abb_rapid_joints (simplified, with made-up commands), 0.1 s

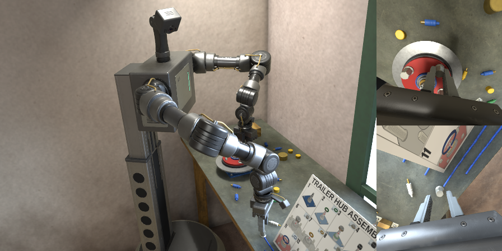R joints 89 44 -124 88 -55 1 -33, 520 -393 53, 0 0 -100, -21 -98 0, 34. L joints 90 8 -115 115 -67 -10 75, 394 79 98, 0 0 -100, 87 -49 0, 17. Torso joints 796. Base. Camera 607 -1437 971, -28 86 -43, 96 27 -9
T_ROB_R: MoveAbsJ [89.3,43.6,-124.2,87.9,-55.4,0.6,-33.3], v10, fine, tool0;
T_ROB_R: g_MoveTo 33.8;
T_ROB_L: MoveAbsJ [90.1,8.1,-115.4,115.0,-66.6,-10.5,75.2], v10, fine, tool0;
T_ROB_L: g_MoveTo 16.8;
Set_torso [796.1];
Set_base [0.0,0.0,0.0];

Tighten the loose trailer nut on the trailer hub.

T_ROB_R: MoveAbsJ [89.8,43.7,-124.1,88.2,-55.9,0.8,-33.2], v30, fine, tool0;
T_ROB_L: MoveAbsJ [92.6,7.4,-118.1,115.5,-63.4,-9.2,44.8], v150, fine, tool0;
T_ROB_L: g_MoveTo 9.8;
Set_torso [791.8];
